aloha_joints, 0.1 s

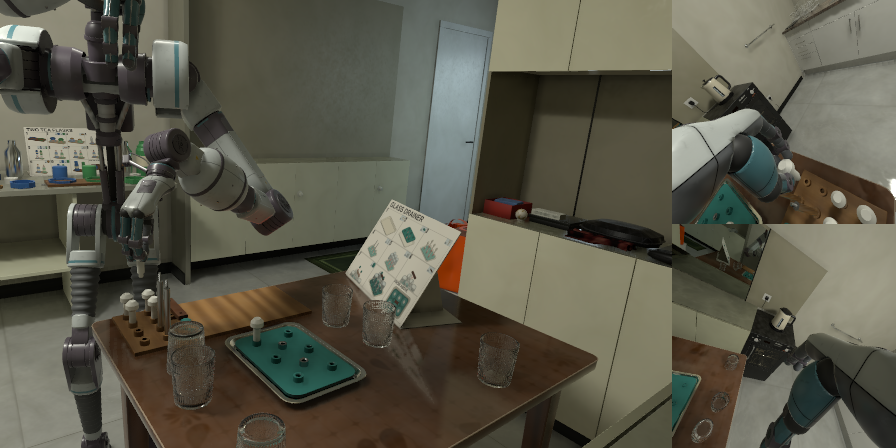R joints 107 13 -64 96 57 -108 70, 683 123 621, 0 0 -100, 100 0 0, 119, tips 21 -14 152, 30 130 154, 6 130 155. L joints 29 36 -28 135 28 -91 29, 516 123 220, 0 0 -100, -94 33 0, 19, tips 22 -39 153, 34 -79 155, 9 -78 154. Torso joints 538. Base. Camera 1634 207 572, -92 31 -24, 30 95 7
[0.508, 0.621, -0.483, 2.363, 0.481, -1.587, 0.501, 0.16, 0.022, -0.039, 0.153, 0.034, -0.079, 0.155, 0.009, -0.078, 0.154, 1.864, 0.225, -1.109, 1.681, 0.999, -1.893, 1.223, 1.00, 0.021, -0.014, 0.152, 0.030, 0.130, 0.154, 0.006, 0.130, 0.155, 0.538, 0.000, 0.000, 0.000]

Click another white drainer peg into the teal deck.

[0.524, 0.686, -0.385, 2.362, 0.604, -1.597, 0.472, 0.04, 0.024, -0.057, 0.147, 0.032, -0.069, 0.152, 0.008, -0.068, 0.151, 1.864, 0.223, -1.109, 1.681, 0.998, -1.893, 1.224, 1.00, 0.021, -0.014, 0.152, 0.030, 0.130, 0.154, 0.006, 0.130, 0.155, 0.538, 0.000, 0.000, 0.000]
